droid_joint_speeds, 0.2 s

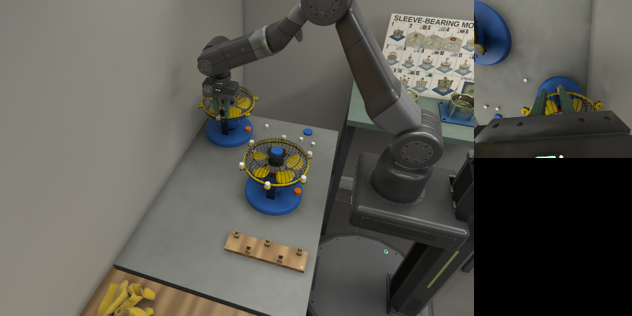R joints 2 48 69 0 63 88, 642 -91 176, 0 0 -100, 100 0 0, 25. Torso joints 482. Base. Camera 287 779 862, 24 -68 -69, -95 -31 -2

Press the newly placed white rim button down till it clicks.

[0.00, 0.00, 0.00, 0.00, 0.00, 0.00, 0.78, 0.000, 0.000, 0.000, 0.00]
